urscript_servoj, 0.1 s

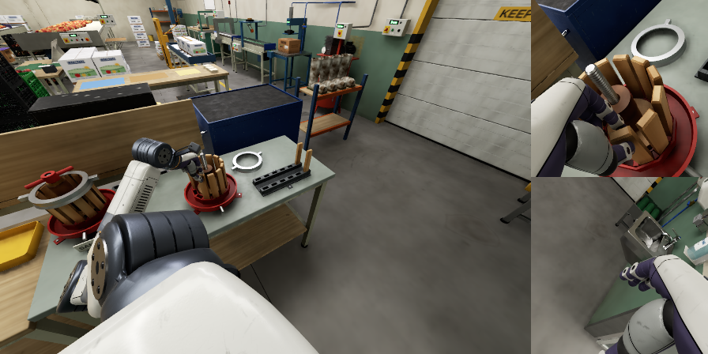R joints 112 67 -60 90 -96 106 -159, 491 -426 548, 0 0 -100, 100 0 0, 96, tips 15 -12 123, 21 106 124, 4 106 125, -13 107 122, -28 104 102. L joints -36 31 71 123 51 -84 28, 252 610 180, 19 -14 -97, -60 -80 0, 1, tips 15 -35 124, 17 -56 126, 6 -45 63, -10 -43 56, -22 -42 51. Torso joints 732. Head 50 43. Camera 104 63 649, 48 56 -68, 76 -65 0
servoj([1.9565, 1.1743, -1.0492, 1.5781, -1.6723, 1.8511, -2.7781]) # right
rq_move(0) # right
set_thumb([0.015, -0.012, 0.123]) # right
set_index([0.021, 0.106, 0.124]) # right
set_middle([0.004, 0.106, 0.125]) # right
set_ring([-0.013, 0.107, 0.122]) # right
set_little([-0.028, 0.104, 0.102]) # right
servoj([-0.6235, 0.5334, 1.2450, 2.1457, 0.8931, -1.4745, 0.4834]) # left
rq_move(253) # left
set_thumb([0.015, -0.035, 0.124]) # left
set_index([0.017, -0.056, 0.126]) # left
set_middle([0.006, -0.045, 0.063]) # left
set_ring([-0.010, -0.043, 0.056]) # left
set_little([-0.022, -0.042, 0.051]) # left
set_torso([0.732])
set_head([0.8650, 0.7423])

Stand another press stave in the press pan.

servoj([-0.6224, 0.5239, 1.2354, 2.1424, 0.8854, -1.4621, 0.4774]) # left
rq_move(255) # left
set_thumb([0.017, -0.051, 0.118]) # left
set_index([0.019, -0.039, 0.119]) # left
set_ring([-0.010, -0.044, 0.056]) # left
set_head([0.8633, 0.7422])
